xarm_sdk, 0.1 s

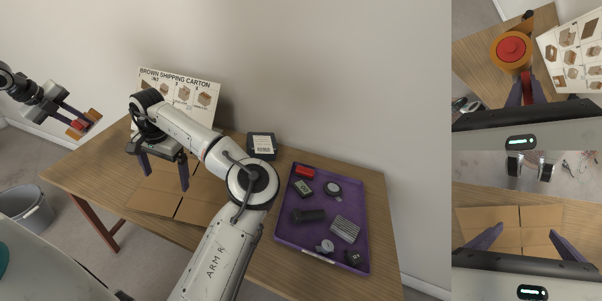R 440 20 137, 0 0 -100, 0 100 0, 128. L 490 388 191, 49 -13 -86, 81 -29 51, 22. Base. Camera 125 -308 642, 68 29 -67, 41 -91 3
right.set_servo_cartesian([440.5, 20.2, 137.5, 180.0, 0.0, 180.0])
right.set_gripper_position(850)
left.set_servo_cartesian([489.9, 388.2, 191.1, 149.5, -1.9, 71.5])
left.set_gripper_position(145)
base.move(0.0, 0.0, 0.0)

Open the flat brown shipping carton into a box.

right.set_servo_cartesian([440.2, 19.9, 137.6, 180.0, 0.0, 180.0])
left.set_servo_cartesian([487.3, 387.5, 162.9, 152.4, -15.3, 53.2])
left.set_gripper_position(0)
base.move(-0.2, 0.0, 0.0)
